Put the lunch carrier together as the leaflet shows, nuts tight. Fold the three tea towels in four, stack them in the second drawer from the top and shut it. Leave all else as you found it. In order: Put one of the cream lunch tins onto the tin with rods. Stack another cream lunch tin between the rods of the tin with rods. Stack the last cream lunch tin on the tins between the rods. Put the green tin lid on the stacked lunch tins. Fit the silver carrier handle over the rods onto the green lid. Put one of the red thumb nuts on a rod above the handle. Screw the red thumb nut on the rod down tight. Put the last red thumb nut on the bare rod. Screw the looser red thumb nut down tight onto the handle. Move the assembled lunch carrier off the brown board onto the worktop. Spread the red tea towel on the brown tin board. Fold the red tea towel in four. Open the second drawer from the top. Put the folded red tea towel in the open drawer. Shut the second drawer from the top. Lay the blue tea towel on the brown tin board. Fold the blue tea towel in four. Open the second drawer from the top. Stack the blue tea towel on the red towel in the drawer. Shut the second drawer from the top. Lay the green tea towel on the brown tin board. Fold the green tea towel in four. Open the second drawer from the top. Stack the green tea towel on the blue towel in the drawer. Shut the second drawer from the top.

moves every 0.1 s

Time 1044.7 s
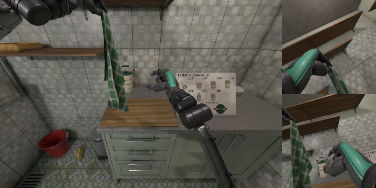C530 R508538353431527567537434565024t515520624i515574625m506544575r490540566l479539559e566603257 L461478369533541585486591462000t511460625i517450625m506455563r490457556l478458551e387531278 E500527

hold
hold
hold
hold
hold
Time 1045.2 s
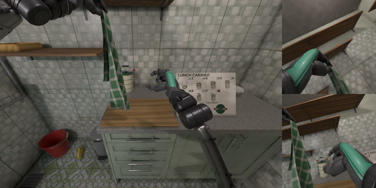C530 R508538353431527567537434565024t515520624i515574625m506544575r490540566l479539559e566603257 L461478369533541585486591462000t511460625i517450625m506455563r490457556l478458551e387531278 E500527

hold
hold
hold
hold
hold
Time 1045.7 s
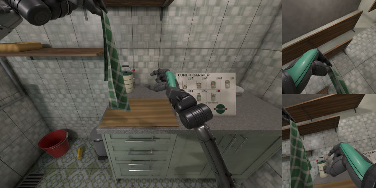C530 R508538353431527567537434565024t515520624i515574625m506544575r490540566l479539559e566603257 L461478369533541585486591462000t511460625i517450625m506455563r490457556l478458551e387531278 E500527

hold
hold
hold
hold
hold
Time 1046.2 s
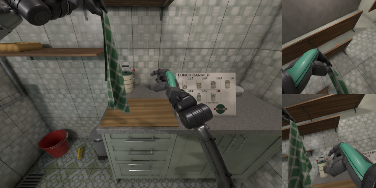C530 R508538353431527567537434565024t515520624i515574625m506544575r490540566l479539559e566603257 L461478369533541585486591462000t511460625i517450625m506455563r490457556l478458551e387531278 E500527

hold
hold
hold
hold
hold
